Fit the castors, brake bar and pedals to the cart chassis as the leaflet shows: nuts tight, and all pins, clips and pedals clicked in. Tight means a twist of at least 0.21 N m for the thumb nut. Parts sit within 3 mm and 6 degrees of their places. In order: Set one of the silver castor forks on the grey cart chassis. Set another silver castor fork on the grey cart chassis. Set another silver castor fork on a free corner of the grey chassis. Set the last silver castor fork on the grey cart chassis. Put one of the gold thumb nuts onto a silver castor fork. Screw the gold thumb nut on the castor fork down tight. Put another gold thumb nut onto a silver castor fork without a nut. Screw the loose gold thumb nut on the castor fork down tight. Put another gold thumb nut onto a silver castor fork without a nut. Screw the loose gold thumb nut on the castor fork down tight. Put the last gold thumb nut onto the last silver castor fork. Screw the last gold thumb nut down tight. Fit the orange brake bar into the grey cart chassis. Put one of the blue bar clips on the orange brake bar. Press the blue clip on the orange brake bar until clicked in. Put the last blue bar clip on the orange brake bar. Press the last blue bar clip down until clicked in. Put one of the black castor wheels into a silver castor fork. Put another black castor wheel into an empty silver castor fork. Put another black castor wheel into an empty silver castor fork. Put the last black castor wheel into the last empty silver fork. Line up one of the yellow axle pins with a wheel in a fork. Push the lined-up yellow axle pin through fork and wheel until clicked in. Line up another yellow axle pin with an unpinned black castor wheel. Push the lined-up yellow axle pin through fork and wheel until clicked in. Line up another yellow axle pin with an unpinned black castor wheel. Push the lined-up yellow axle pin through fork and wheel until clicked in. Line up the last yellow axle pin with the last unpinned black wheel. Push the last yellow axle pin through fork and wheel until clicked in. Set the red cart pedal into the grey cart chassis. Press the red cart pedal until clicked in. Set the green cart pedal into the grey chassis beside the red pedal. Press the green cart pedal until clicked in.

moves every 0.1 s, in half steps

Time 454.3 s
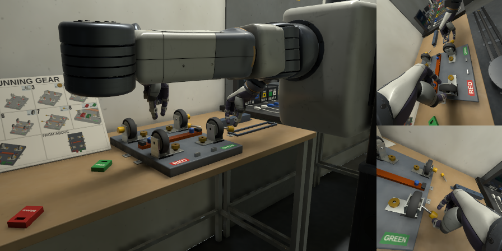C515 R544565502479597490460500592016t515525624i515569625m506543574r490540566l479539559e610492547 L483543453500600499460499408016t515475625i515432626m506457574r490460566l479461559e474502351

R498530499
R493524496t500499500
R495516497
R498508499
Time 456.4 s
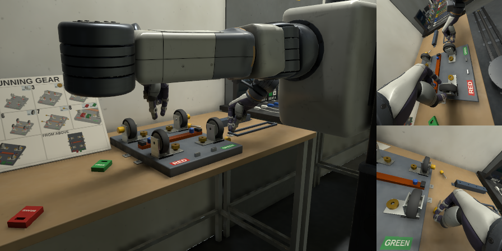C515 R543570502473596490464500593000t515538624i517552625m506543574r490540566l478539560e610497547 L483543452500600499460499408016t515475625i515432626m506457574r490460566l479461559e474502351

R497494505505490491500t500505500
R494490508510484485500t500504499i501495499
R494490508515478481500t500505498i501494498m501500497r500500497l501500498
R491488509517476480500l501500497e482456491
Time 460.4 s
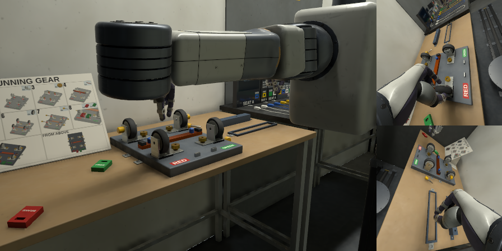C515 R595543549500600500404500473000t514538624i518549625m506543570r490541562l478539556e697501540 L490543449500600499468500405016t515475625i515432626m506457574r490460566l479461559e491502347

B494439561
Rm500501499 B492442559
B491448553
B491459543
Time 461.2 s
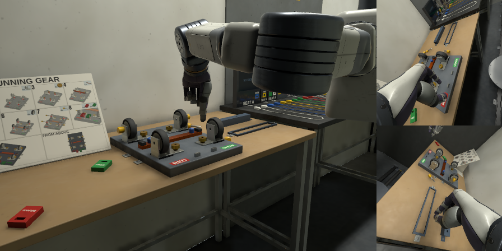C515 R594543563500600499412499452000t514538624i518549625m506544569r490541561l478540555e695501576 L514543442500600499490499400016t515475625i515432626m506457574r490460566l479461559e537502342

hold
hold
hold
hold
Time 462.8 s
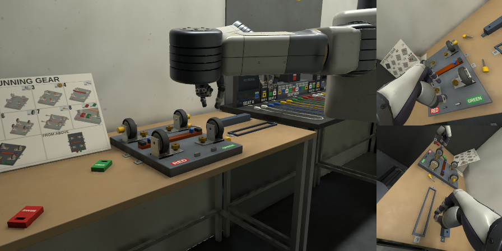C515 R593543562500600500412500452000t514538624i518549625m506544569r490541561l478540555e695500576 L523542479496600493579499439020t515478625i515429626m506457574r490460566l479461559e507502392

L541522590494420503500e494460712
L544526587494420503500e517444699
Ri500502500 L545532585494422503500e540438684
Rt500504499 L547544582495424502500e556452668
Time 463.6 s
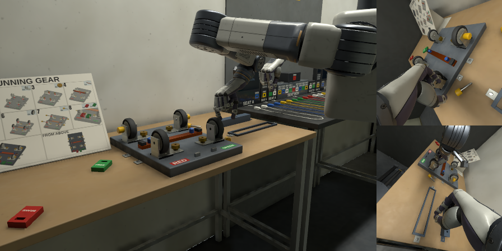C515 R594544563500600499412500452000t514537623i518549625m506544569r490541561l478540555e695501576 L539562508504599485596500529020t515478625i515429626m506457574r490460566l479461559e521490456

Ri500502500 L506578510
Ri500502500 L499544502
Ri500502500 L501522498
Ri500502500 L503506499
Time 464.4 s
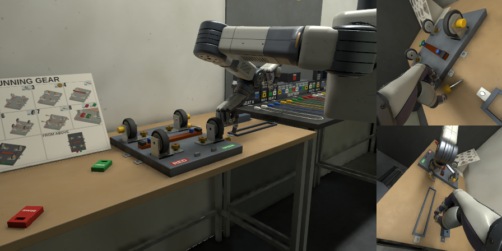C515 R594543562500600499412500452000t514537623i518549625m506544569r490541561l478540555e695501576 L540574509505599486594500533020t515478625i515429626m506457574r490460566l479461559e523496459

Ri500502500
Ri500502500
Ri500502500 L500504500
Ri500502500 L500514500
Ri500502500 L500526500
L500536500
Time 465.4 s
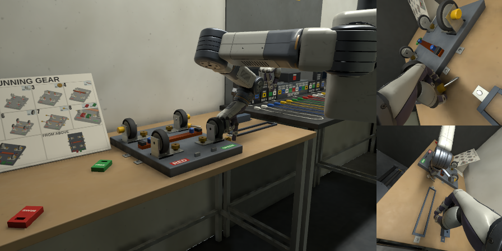C515 R594543562500600499412500452000t514537623i518549625m506544569r490541561l478540555e695501576 L540581509505599486594500533020t515478625i515429626m506457574r490460566l479461559e523501460

Ri500501500
hold
L498500499498500499500
Ri500502500
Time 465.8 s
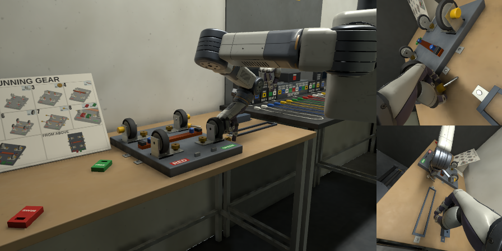C515 R594543562500600499412500452000t514537623i518548625m506544569r490541561l478540555e695501576 L540582509506599485594500533020t515478625i515429626m506457574r490460566l479461559e523501460

Ri500502500
Ri500502500 Lt500493500i500507500
Ri500502500
Ri500502500 Lt500493500i500507500
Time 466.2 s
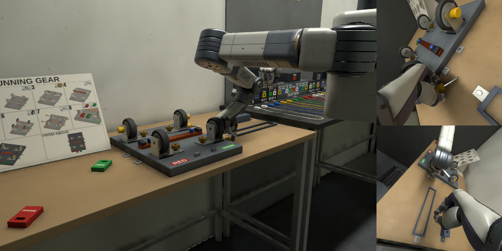C515 R594543562500600499412500452000t514537623i519548625m506544569r490541561l478540555e695501576 L540582509506599485594500533012t515472625i515434626m506457574r490460566l479461559e523501460

Ri500502500 Lt500494499i500508499
Ri500502500 Lt500495500i500507500
Ri500502500 Lt501497499i501504499
Ri500502500 Lt501490497i502510497m500500498r500500499l500500499
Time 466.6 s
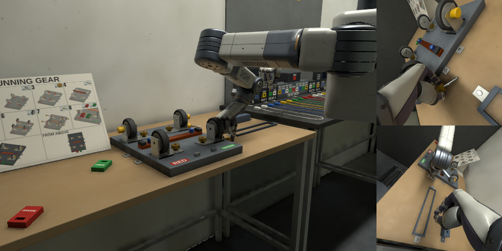C515 R594543562500600499412500452000t514537623i519548625m506544569r490541561l478540555e695501576 L540582509506599485594500533009t515471625i515438626m506457574r490460566l479461559e523501460

Ri500502500 Lt502484495i503516494m500500497r500500497l500500497
L500498500t502481494i503517494l501500497
L500476500i503518493m500500497r500500497
L500446500m500500497r500500497l501499498
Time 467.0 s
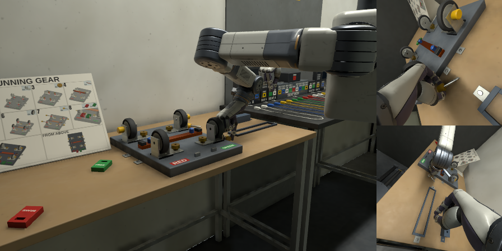C515 R593543562500600499412500452000t514537623i519548625m506544569r490541561l478540555e695501576 L540579509506599485594500533007t515469624i517439626m506457571r490460562l479461556e523500460

L502404501m500500497l500500498e498436490
L498378499500502500500i502517494m500500497r500500497l500500498e502402483
L478370482502512501500m500500497r500499497l500500498e494384456
L453386457504524502500
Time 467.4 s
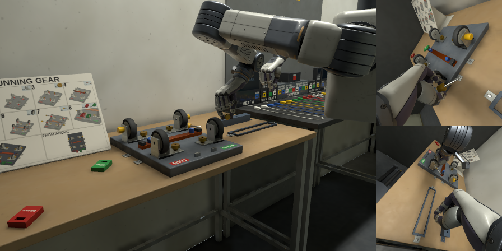C515 R594543563500600499412499452000t514537623i519548625m506544569r490541561l478540555e695501576 L538557507504599485596500528007t515470624i517439626m507456567r490460559l479460553e522484456

L425412433506536501500t502481494m500500497r500499498l500499498
L405436418506542501500
L396458411506546501500m500500497r500499498e454470331
L394470410506550501500
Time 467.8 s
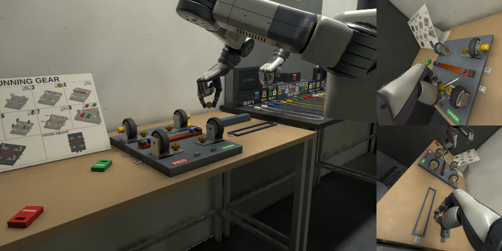C515 R593543562500600499412499452000t514537623i519548625m506544569r490541561l478540555e695501576 L519545492500599489600500500007t515469624i517439626m507456564r490459557l478459552e513473428

L395480408507550499500m500499498r500499499l500499499
L394488405507550499500
L391494403508550498500r500499499
L391500406508552498500
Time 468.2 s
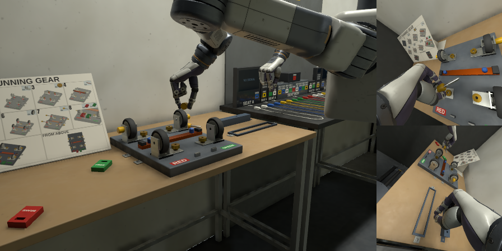C515 R593543562500600499412499452000t514537623i519548625m506544569r490541561l478540555e695501576 L498542474499600495594499466007t515469624i517439626m507455563r490458556l478459551e511478390

L390506408508552498500
L390512405508552498500
L391524406506550497500e549552395
L396536411506548497500e540538429
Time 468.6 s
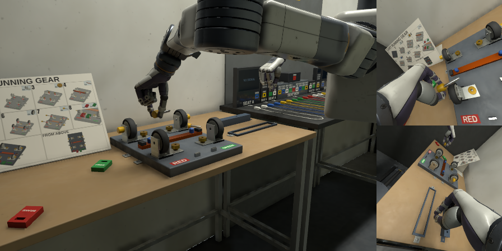C515 R594543562500600499412499452000t514537623i519548625m506544569r490541561l478540555e695501576 L477546456501600500577499436007t515469624i517439626m507455563r490458556l478458551e520490363

L406562421505544498500
L425582440505534498500t503481494
L456588463503522499500
L482576483500510500500
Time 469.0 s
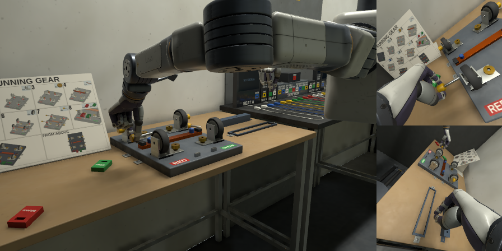C515 R593543562500600499412500452000t514537623i519548625m506544569r490541561l478540555e695501576 L465561446503600503563500422007t515469624i517439626m507455563r490458556l478458551e523496358

L496548498
L501524503
hold
hold
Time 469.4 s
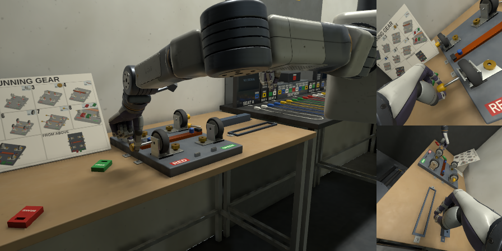C515 R594543562500600499412500452000t514537623i519548625m506544569r490541561l478540555e695501576 L465565446503600502563500422007t515469624i517439626m507455563r490458556l478458551e522498359

L500500500
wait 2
L502500501499498502500
L503502499498496504500
L503502499494496506500
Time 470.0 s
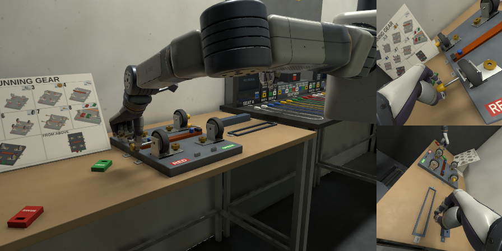C515 R594543562500600499412500452000t514537623i519548625m506544569r490541561l478540555e695501576 L465566446501600502563500423007t515469624i517439626m507455563r490458556l478458551e522498358

L503502499494496506500
L504500502494496506500t504481494
L504500505
L506500506
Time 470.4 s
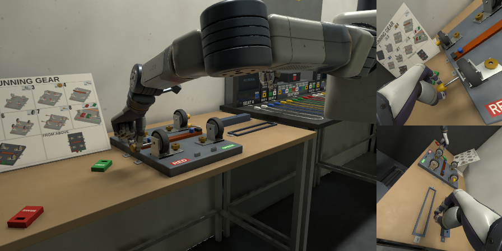C515 R594543562500600499412500452000t514537623i519548625m506544569r490541561l478540555e695501576 L465566446498600498565500424007t517469624i517439626m507455563r490458556l478458551e522497359

L506500506
L507500504
L506500506
L506500506
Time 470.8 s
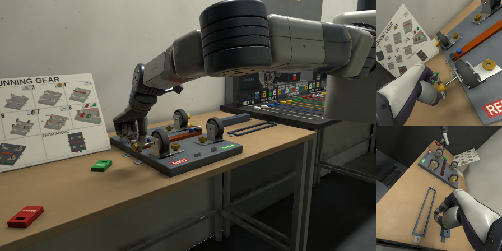C515 R593543562500600499412500452000t514537623i519548625m506544569r490541561l478540555e695501576 L466566446498600498565500424007t517469624i517439626m507455563r490458556l478458551e522497359

L510498507
L500498500
hold
hold
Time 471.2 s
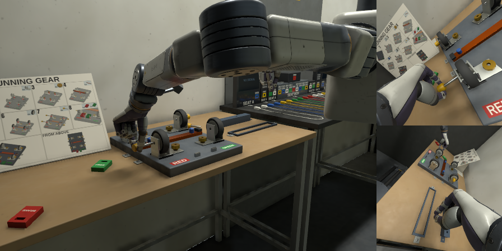C515 R593543562500600499412500452000t514537623i519548625m506544569r490541561l478540555e695501576 L466566446498600498565500424007t517469624i517439626m507455563r490458556l478458551e522497359

hold
hold
hold
L498500499
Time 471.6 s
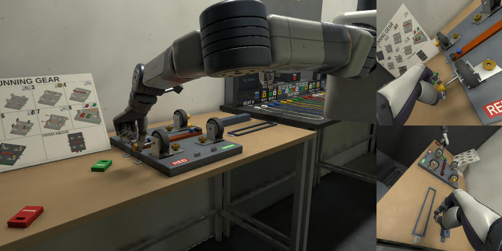C515 R593543562500600499412500452000t514537623i519548625m506544569r490541561l478540555e695501576 L466566446498600498565500424007t517469624i517439626m507455563r490458556l478458551e522497359

L495500497
L491500495
L492498494
Lt501482494
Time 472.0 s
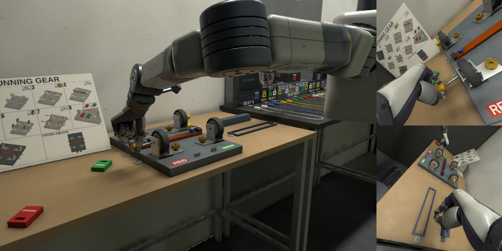C515 R594543562500600499412500452000t514537623i519548625m506544569r490541561l478540555e695501576 L465566446498600498565500424007t517469624i517439626m507455563r490458556l478458551e522498359

hold
L500500500
Rt500505499
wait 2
L500500500500502500500
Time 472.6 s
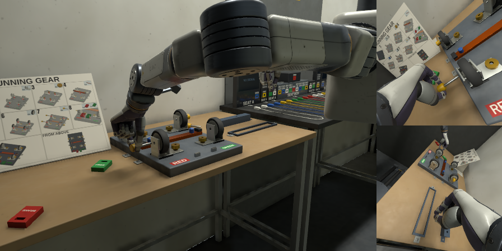C515 R594543562500600499412500452000t514538623i519549625m506544569r490541561l478540555e695501576 L465566445498600498565500424007t517469624i517439626m507455563r490458556l478458551e522498359

L500502500499504502500
L499504502499506502500
L499504502497508501500
Rt500504499 L501502503498508499500
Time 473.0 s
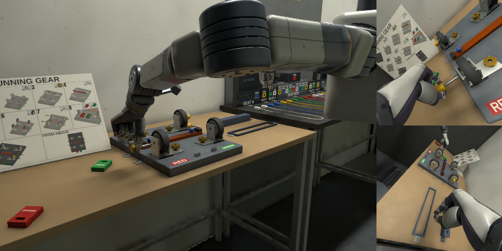C515 R594543562500600499412500452000t514538623i519549625m506544569r490541561l478540555e695501576 L465566446497600497562500421007t517469624i517439626m507455563r490458556l478458551e521498359

L503500504500504500500
Ri500501500 L506500506
L506500506
L507500504
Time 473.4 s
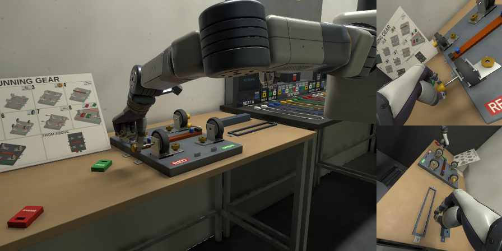C515 R594543562500600499412500452000t514538624i519549625m506544569r490541561l478540555e695501576 L466566447497600498561500421007t517469624i517439626m507455563r490458556l478458551e521498359

L506500506
L506500506
L508500506
L511500508
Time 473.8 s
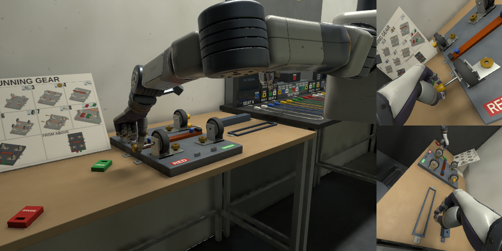C515 R593543562500600500412500452000t514538624i519549625m506544569r490541561l478540555e695501576 L466567447497600497561500421007t515469624i516438626m507455563r490458556l478458551e521498359

L500498500
hold
hold
hold
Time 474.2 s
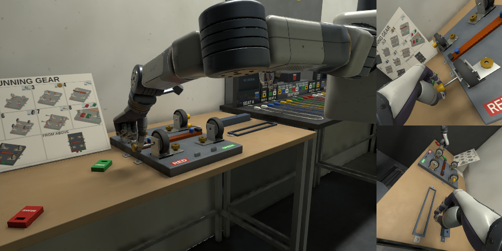C515 R594543562500600499412500452000t514538624i519549625m506544569r490541561l478540555e695501576 L466566447497600497561500421007t516469624i516438626m507455562r490458556l478458551e521498359

hold
Rt501503499
L500500500
Rt500503499 L496500495
L493500492
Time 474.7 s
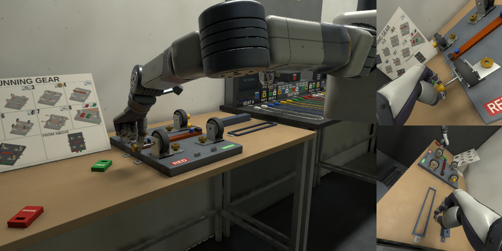C515 R594543562500600499412500452000t515537624i519549625m506544569r490541561l478540555e695501576 L466567447497600497561500421007t516469624i517438626m507455562r490458556l478458551e521498359

L491500491
L492500494
hold
hold
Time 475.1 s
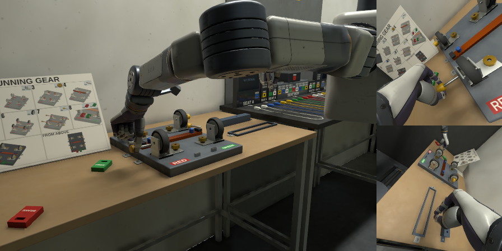C515 R594543562500600499412500452000t514537624i519549625m506544569r490541561l478540555e695501576 L464567445497600498561500421007t516469624i517438626m507455562r490458556l478458551e522498359

hold
L501498498501500498500
Ri500502500 L501496498
Ri500502500 L501494498502500496500
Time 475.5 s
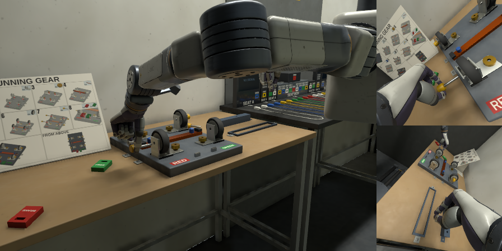C515 R594543562500600499412500452000t514538624i519549625m506544569r490541561l478540555e695501576 L465566445498600498561500421007t516469624i517438626m507455562r490458556l478458551e522498359

Ri500502500 L503494499502500496500
Ri500502500 L504496500502500496500
Ri500502500 L506498501
Ri500502500 L507498504
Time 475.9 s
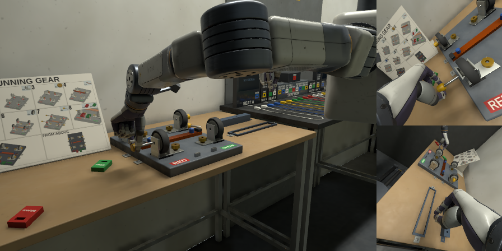C515 R594543562500600499412500452000t514538624i519549625m506544569r490541561l478540555e695501576 L466566445500600499561499421007t516469624i517438626m507455562r490458556l478458551e522498358

Ri500502500 L506498506
Ri500502500 L506500506
Ri500502500 L506500506
Ri500502500 L507500504
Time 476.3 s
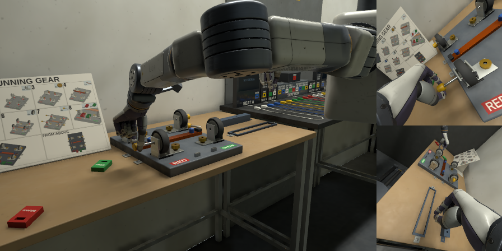C515 R594543562500600499412500452000t514538624i519549625m506544569r490541561l478540555e695501576 L467565446500600499561499421007t516469624i517438626m507455562r490458556l478458551e522498358

Ri500502500 L506500506
L508500506
L510500507
L508500506
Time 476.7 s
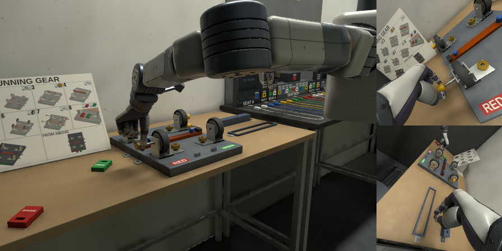C515 R593543562500600499412500452000t514538624i519549625m506544569r490541561l478540555e695501576 L468565448500600499561499421007t516469624i517438626m507455562r490458556l478458551e522498358

L504500505
hold
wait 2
L502498501t502477491i503524490
L505498503502500501500t503472489i504528487
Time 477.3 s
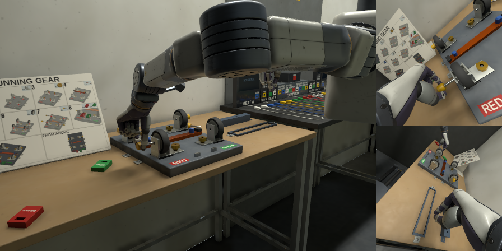C515 R593543562500600499412500452000t514538624i519549625m506544569r490541561l478540555e695501576 L469565448500600499561499421007t516469624i516439626m507455562r490458556l478458551e522498359

L508498506
L510500507
L510500507
L511500508
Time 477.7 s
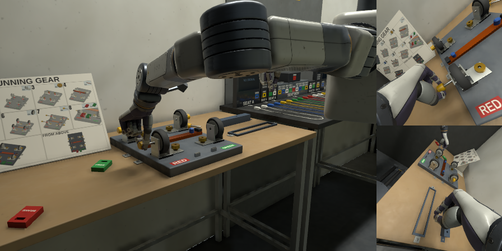C515 R593543562500600499412500452000t514538624i519549625m506544569r490541561l478540555e695501576 L470565449499600500561500421007t516469624i516439626m507455562r490458556l478458551e522498358

L513498509
L513498509
L500498500
hold
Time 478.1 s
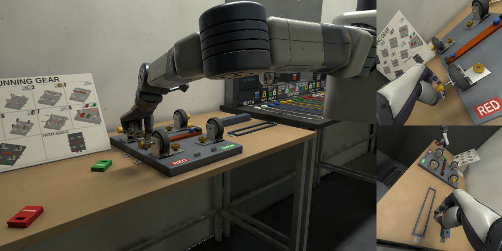C515 R593543562500600500412500452000t514538624i519549625m506544569r490541561l478540555e695501576 L471565450499600500561500421007t515469624i516439625m507455562r490458556l478458551e522498359

hold
hold
hold
hold
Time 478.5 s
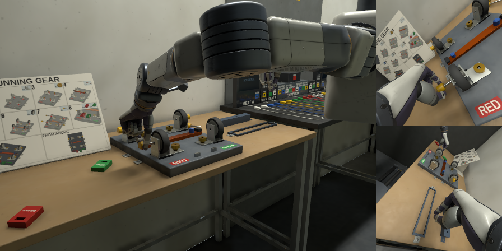C515 R593543562500600499412500452000t514538624i519549625m506544569r490541561l478540555e695501576 L470565449499600500561500421007t516469624i516439625m507455562r490458556l478458551e522498359

L502500501
L500502500
L499504502
L503504504
L506502506
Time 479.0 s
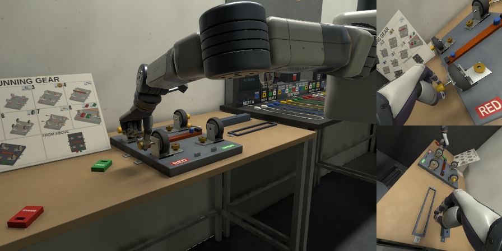C515 R593543562500600499412500452000t514538624i519549625m506544569r490541561l478540555e695501576 L470566450499600500561500421007t515469624i516439625m507455562r490458556l478458551e522498359

L510500507
L511500508
L515498510501500498500
L515498510
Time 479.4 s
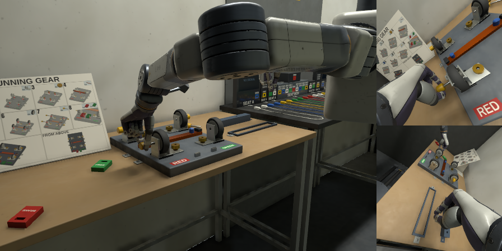C515 R593543562500600500412500452000t514538624i519549625m506544569r490541561l478540555e695501576 L471566451500600500561500421007t515469624i516439625m507455562r490458556l478458551e521498359

L498498499500500500500
hold
hold
hold
hold
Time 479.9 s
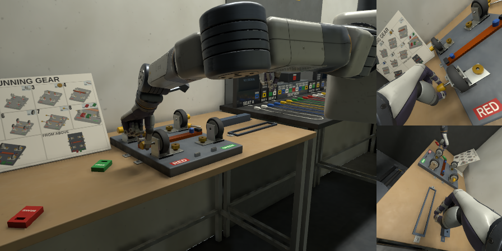C515 R594543562500600499412500452000t514538624i519549625m506544569r490541561l478540555e695501576 L471566450499600500561500421007t516469624i516439625m507455562r490458556l478458551e521498359

hold
L501502498t501484495i502516494
L503502499t500498500i500502500
Lt500502500i500498500
L498502499t500504500i500496500
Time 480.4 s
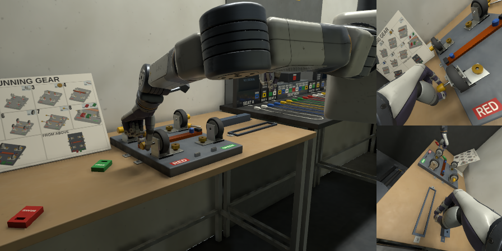C515 R594543562500600499412500452000t514538624i519549625m506544569r490541561l478540555e695501576 L471566450499600500561500421009t516471625i516437626m507455562r490458556l478458551e522499359

L492502494t500506499i500493499m500500502r500501502l500501501
L482500486t499506500i499493500m500501506r500501504l500501504
L478500477t499503500i499496500m500501509l500501503
Ri499501500 L480500474m500501507r500501506l501501505
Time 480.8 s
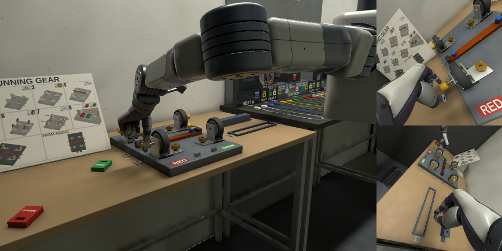C515 R594543562500600499412500452000t514538624i519549625m506544569r490541561l478540555e695501576 L469566448499600500562500421018t515477624i515430626m507457568r490459559l478460554e522499358

Rt500504499 L496502473m500500505
L510500473501498498500r500501505l500500503
L513500480m500500502r500500502l500500502
Ri500502500 L508500489r500500502
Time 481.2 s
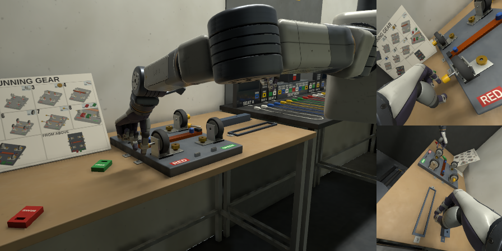C515 R594543562500600499412500452000t514538624i518549625m506544569r490541561l478540555e695501576 L469566443500600500562500422018t515476624i515430626m507457573r490460565l478460558e525500354

Lm499500501
L501502498500498500500l501500501
Ri500502500
Ri500502500
